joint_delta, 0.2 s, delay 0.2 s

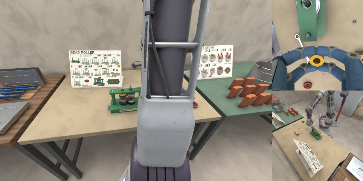R joints 57 13 117 -1 50 -9, 546 -381 164, -1 -1 -100, 68 -74 0, 0, tips 19 -8 130, 18 4 130, -18 6 131, -18 -6 131. Torso joints 344. Head -56 37. Camera 283 118 530, 45 -66 -60, -82 -57 0

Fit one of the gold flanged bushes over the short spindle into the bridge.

R359448507505547637500t500504497i500493495m500491495r500509495 E501500
